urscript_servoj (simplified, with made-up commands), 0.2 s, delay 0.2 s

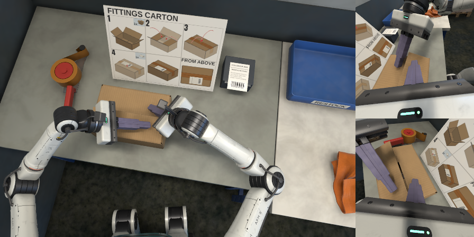R joints 69 39 -52 106 -107 76 9, 559 -73 122, 45 51 -74, 75 -66 0, 0. L joints 65 23 -45 95 -89 77 -26, 493 -51 143, 5 -79 -61, -100 -7 0, 0. Torso joints 209. Base. Camera 268 -148 995, 27 -1 -96, -6 -100 0
right: servoj([1.2122, 0.6783, -0.9076, 1.8447, -1.8711, 1.3193, 0.1614])
right: rq_move(255)
left: servoj([1.1272, 0.4029, -0.7815, 1.6543, -1.5620, 1.3481, -0.4606])
left: rq_move(255)
set_torso([0.209])
set_base([0.000, 0.000, 0.0000])

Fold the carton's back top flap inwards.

right: servoj([1.2132, 0.6750, -0.9097, 1.8361, -1.8673, 1.3218, 0.1556])
left: servoj([1.0934, 0.3975, -0.7999, 1.6228, -1.5885, 1.3137, -0.5085])
set_base([0.000, 0.000, -0.0003])
